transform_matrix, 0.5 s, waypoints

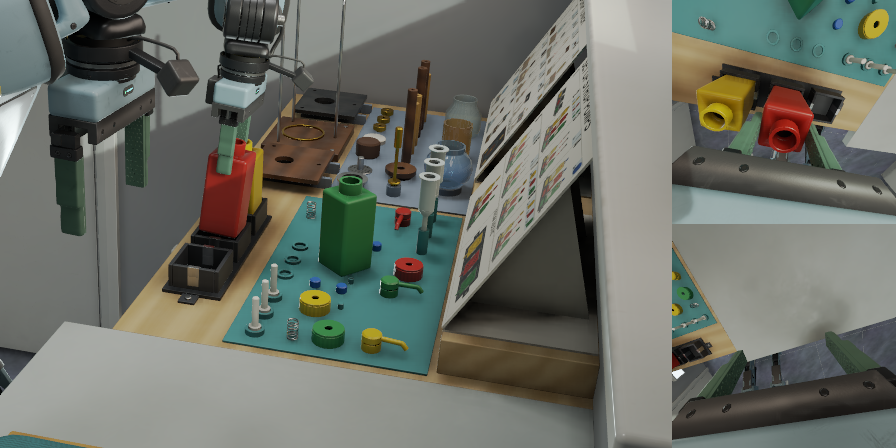R 443 -263 309, 0 0 -100, 0 -100 0, 110. L 360 248 145, -8 -9 -99, 11 -99 8, 57. Base. Camera 887 -1062 717, -24 87 -43, 95 30 6
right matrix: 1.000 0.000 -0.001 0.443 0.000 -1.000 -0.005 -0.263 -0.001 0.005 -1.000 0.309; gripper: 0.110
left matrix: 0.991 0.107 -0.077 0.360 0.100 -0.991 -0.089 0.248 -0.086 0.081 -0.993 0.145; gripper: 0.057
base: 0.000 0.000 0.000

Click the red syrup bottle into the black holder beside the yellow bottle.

right matrix: 1.000 0.000 -0.001 0.443 0.000 -1.000 -0.005 -0.263 -0.001 0.005 -1.000 0.308
left matrix: 0.994 0.107 -0.037 0.358 0.105 -0.993 -0.054 0.244 -0.042 0.049 -0.998 0.136; gripper: 0.047
